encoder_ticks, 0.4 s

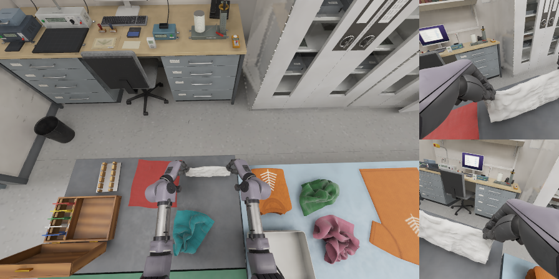R joints -11 -9 95 28 -39 -14, 435 -111 926, 17 47 -87, 98 -1 19, 0, tips 15 42 126, 21 50 126, 5 52 125, -12 43 56, -28 40 51. L joints -11 -9 95 29 -40 -14, 437 111 925, 16 -47 -87, -98 1 -18, 0, tips 13 -41 126, 20 -48 125, 5 -50 126, -12 -43 56, -28 -40 51. Torso joints 687. Base. Camera 220 -2 1777, 41 -1 -91, -3 -100 0
1917,1940,3132,2371,1606,1893,0,15,42,126,21,50,126,5,52,125,-12,43,56,-28,40,51,1925,1946,3126,2381,1596,1884,0,13,-41,126,20,-48,125,5,-50,126,-12,-43,56,-28,-40,51,687,0,0,2048

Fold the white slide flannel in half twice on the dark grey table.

1972,1941,3119,2338,1560,1938,0,17,58,120,21,44,123,5,46,123,-12,42,56,-27,39,51,1978,1944,3118,2345,1550,1932,0,17,-60,120,20,-42,122,5,-43,123,-12,-43,56,-27,-40,51,687,0,0,2048
